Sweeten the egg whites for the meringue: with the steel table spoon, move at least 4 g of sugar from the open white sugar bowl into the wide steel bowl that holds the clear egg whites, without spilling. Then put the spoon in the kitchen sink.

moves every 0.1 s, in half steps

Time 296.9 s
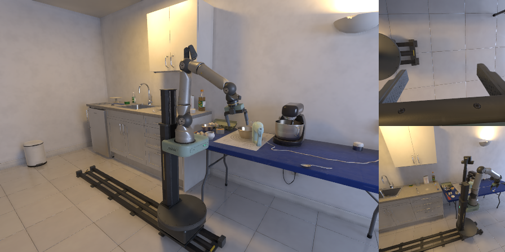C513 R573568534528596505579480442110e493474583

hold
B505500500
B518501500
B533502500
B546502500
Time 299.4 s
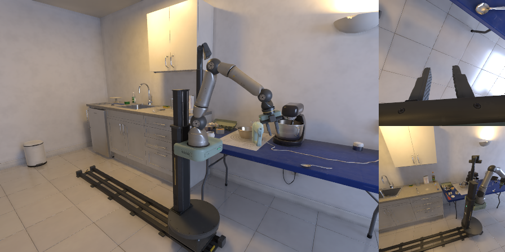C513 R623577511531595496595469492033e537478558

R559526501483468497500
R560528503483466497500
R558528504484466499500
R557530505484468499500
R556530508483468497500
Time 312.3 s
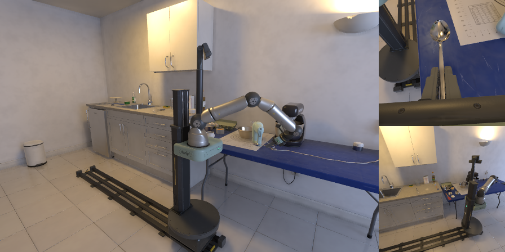C513 R639618579447567552571500571009e597529549

R428470564490502492500
R426472565490504492500
R426472565489504491500
R427474567489502491500
R430474567490502492500
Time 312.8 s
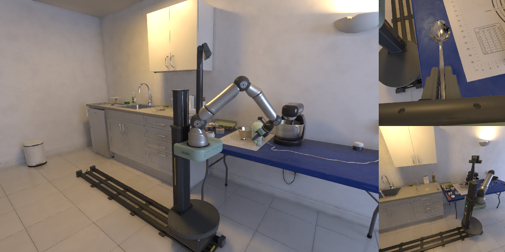C513 R618610597455576546573501569009e582504559

R431476569490502492500
R432476571490502492500
R432476573489502491500
R434478574489504491500
R435480576490504492500
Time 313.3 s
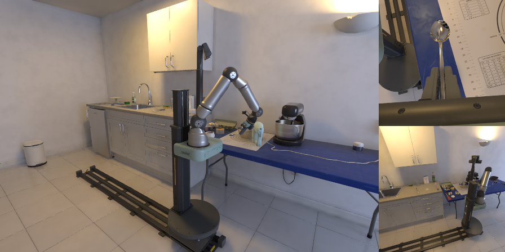C513 R600604617463584539575502566009e565490570

R439482578490502492500
R440482579489502491500
R440484579490502490500
R442484581492504491500
R443486583490504492500
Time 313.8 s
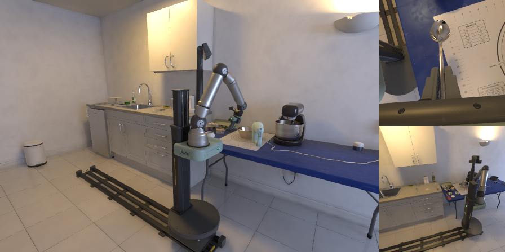C513 R583600638472591531577502564008e550483580

R443486583490502492500
R443486583489502491500
R443484583489504491500
R443484583492504491500
R444484582492504491500
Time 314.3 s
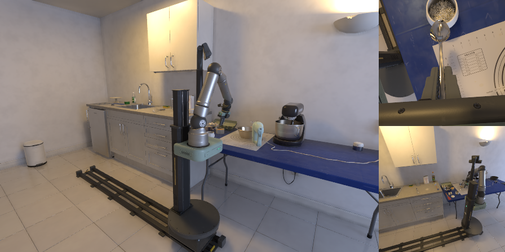C513 R567596661481596523579501561008e542481589

R444486582490502492500
R444486582490502492500
R447486578492504491500
R455488562493504493500
R469492543495502496500
